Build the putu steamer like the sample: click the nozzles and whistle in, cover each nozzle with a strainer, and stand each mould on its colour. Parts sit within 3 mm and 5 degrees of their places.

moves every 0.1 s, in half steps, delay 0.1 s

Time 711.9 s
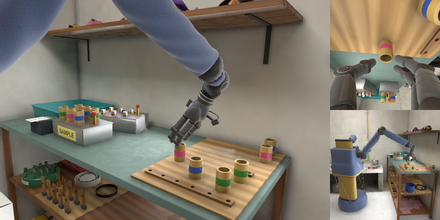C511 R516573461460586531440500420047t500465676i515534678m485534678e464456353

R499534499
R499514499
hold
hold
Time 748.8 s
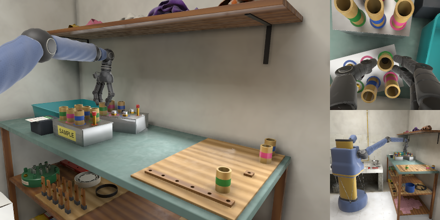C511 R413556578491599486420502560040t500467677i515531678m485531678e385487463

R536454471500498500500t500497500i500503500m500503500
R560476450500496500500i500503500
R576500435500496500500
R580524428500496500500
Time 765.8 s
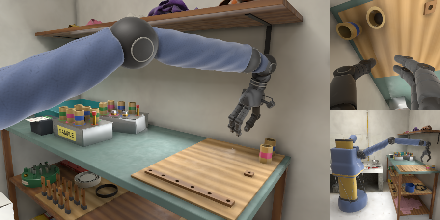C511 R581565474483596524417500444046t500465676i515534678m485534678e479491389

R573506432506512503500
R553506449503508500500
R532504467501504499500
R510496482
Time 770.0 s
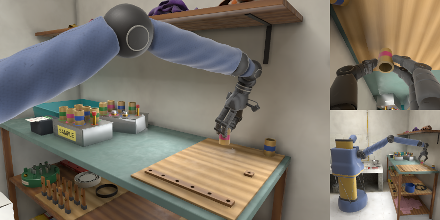C511 R561569485477594523430500428034t500471676i515527678m485527678e475483388

R406482561501480501500
R406482561500478503500
R406482561500478503500
R406482561501478501500
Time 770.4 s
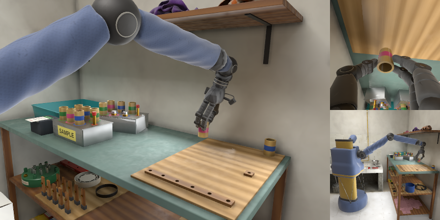C511 R541565498473594519443500418034t500471676i515527678m485527678e467476394

R406480561501478501500
R406480558501478501500
R407482559501478501500
R407480559501478501500
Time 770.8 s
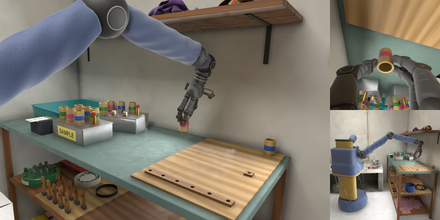C511 R521562511470594514457500410034t500471676i515527678m485527678e460471402

R407480559501478501500
R407482559501480501500
R407482559501480501500
R406480561501478501500
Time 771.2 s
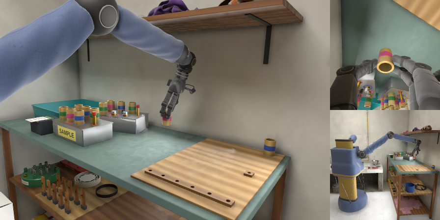C511 R502559525468594509471500404034t500471676i515527678m485527678e452469410

R404480559501478501500
R406482558501478501500
R404482559501478501500
R406480561501480501500
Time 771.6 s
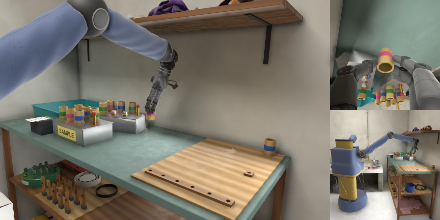C511 R481556538467594504488500401034t500471676i515527678m485527678e443469420

R407480559501480501500
R406480558501478501500
R404482559501478501500
R407484559501480501500
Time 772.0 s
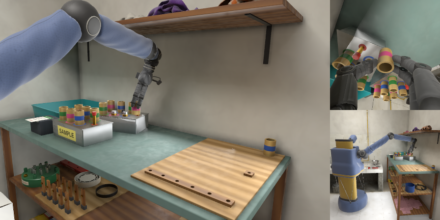C511 R464553550467594499502499400034t500471676i515527678m485527678e434471430

R407488559501480501500
R404490559501478501500
R409492555501478501500
R414494552501480501500
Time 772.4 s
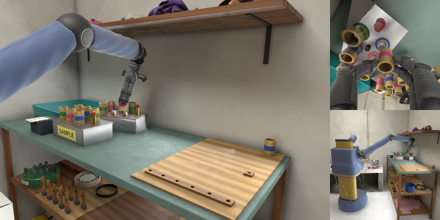C511 R442551565468594493520499402034t500471676i515527678m485527678e425478442

R436494537501486501500
R456494523501492501500
R480494508
hold
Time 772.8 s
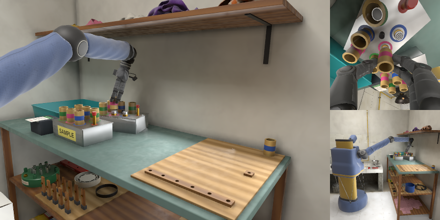C511 R430550573469594490529500404034t500471676i515527678m485527678e417486451

R499496496501500501500
hold
hold
hold
R499496493
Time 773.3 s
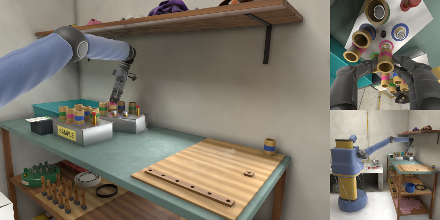C511 R429551573468594490529500404034t500471676i515527678m485527678e417486452

hold
R499494493
hold
R497496494
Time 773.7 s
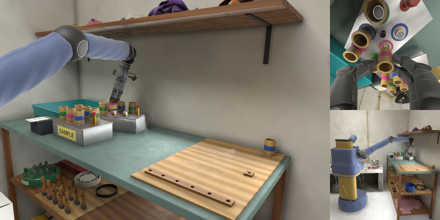C511 R429550573468594491529500404034t500471676i515527678m485527678e417486451

hold
R499500496
R501508496499500499500
R503510497
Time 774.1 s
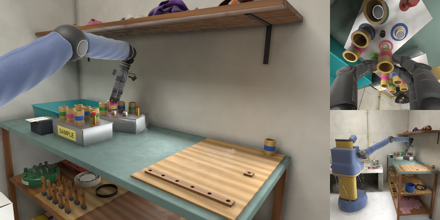C511 R429551572468594491529500404034t500471676i515527678m485527678e417486451

hold
R499498496
hold
hold
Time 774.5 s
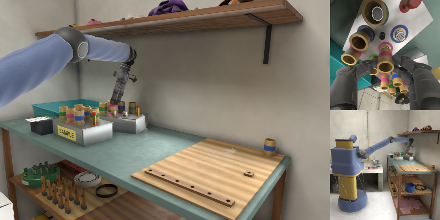C511 R430553573468594490529499404034t500471676i515527678m485527678e417487452

R499498496501500499500
R499502496
R496512496
R497522497
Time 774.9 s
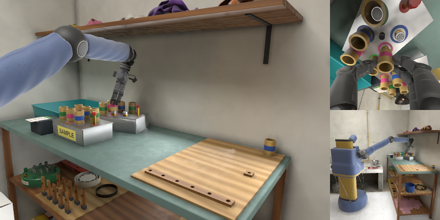C511 R430553572469595490529499404034t500471676i515527678m485527678e417486452

R499526496
R499522496
R499514496
R499506496501500499500
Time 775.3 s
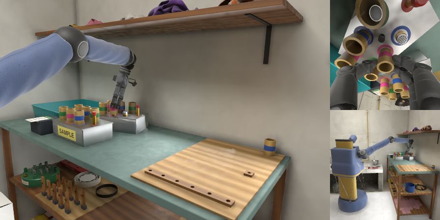C511 R430559572469594490529499404034t500471676i515527678m485527678e417487452

hold
R497498494
hold
hold
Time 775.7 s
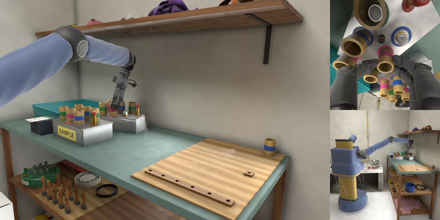C511 R430560572469595491529500404033t500471676i515527678m485527678e417486451

Rt500509498i500493498m500493498
R499496499t500503499i500498499m500497499
Rt500499500i500501500m500501500
R499492496t500498500i500502500m500502500
R500474494t500497500i500503500m500503500
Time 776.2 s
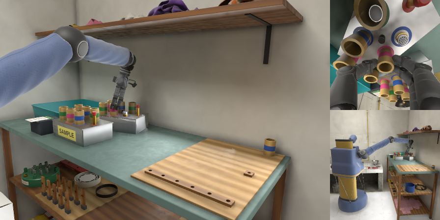C511 R430560573469595491529500404035t500470676i515528678m485528678e417487452

R503454492i500502500m500502500
R520444483501500499500
R540448472501500496500t500498500i500503500m500503500
R569470459502500493500t500498500i500503500
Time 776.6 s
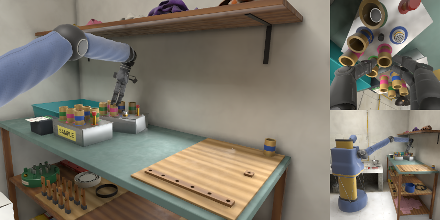C511 R432553571470595491529500404041t500467676i515530678m485531678e418484450

R587492449503500489500t500498500i500503500
R597504445503502489500
R597506445503502489500
R597508445503502489500
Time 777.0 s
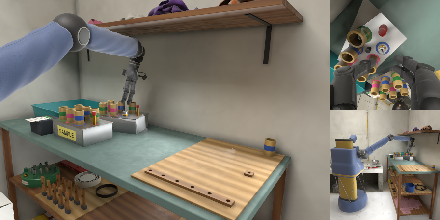C511 R450550562475597493528500404046t500465676i515533678m485533678e422477443

R597506445502502487500
R596506444502502487500
R597506445503500486500
R597506445503500489500
